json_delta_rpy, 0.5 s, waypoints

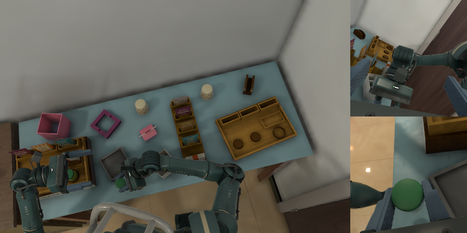R 321 53 84, -10 70 -71, 99 14 0, 38. L 356 104 288, -3 -100 -7, -95 1 32, 110. Base. Camera 89 -195 1236, 36 -1 -93, -23 -97 -7

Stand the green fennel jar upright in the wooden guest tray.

{"right": {"position": {"x": 13.1, "y": -112.5, "z": 53.5}, "rotation": {"roll": -0.1, "pitch": -0.1, "yaw": -15.5}, "grip": 0.33}, "left": {"position": {"x": -0.1, "y": -0.1, "z": 0.0}}, "base": {"forward": -0.2, "left": 0.0, "turn_left": 0.0}}
